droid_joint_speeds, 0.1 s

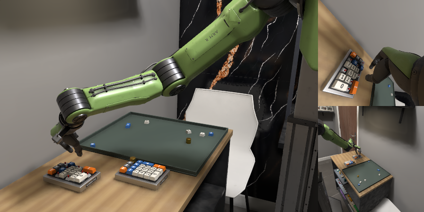R joints 13 45 67 -97 61, 346 -615 81, -46 -2 -89, 4 -100 0, 12, tips 15 27 125, 15 65 125, 6 44 75, -10 41 66. Torso joints 763. Base. Camera 886 102 500, -76 -57 -31, -60 80 1

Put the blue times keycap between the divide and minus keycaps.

[-0.93, 0.35, 0.58, 0.47, 0.41, 0.87, 0.000, 0.000, 0.000, 0.000, 0.000, 0.000, 0.000, 0.000, 0.000, 0.000, 0.000, 0.000, 0.000, 0.000, 0.000, 0.00]
